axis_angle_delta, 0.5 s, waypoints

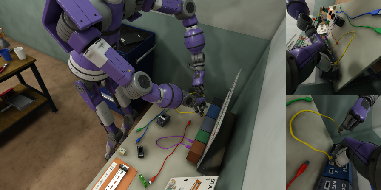R 525 164 732, 58 2 -82, 1 100 3, 1, tips 17 35 124, 18 57 125, 7 45 63, -11 43 56. L 472 290 761, 57 -3 -82, 1 100 -2, 1, tips 15 -35 124, 16 -58 125, 7 -45 63, -10 -43 55. Base. Camera 562 -591 1526, -36 62 -70, 85 52 2

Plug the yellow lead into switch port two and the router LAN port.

right position: -1.2 -0.1 -0.1; rotation: -0.78 -0.38 -0.50 0.1; gripper: 0.0; thumb: 0.0 1.5 -0.5; index: 0.0 -1.5 -0.6; middle: 0.0 0.0 0.0; ring: 0.0 0.0 0.0
left position: 0.0 0.0 0.0; gripper: 0.1; thumb: 0.2 -1.3 -0.4; index: 0.2 1.3 -0.5; middle: 0.0 0.0 0.1; ring: 0.0 0.0 0.0
base: 0.0 0.0 0.0
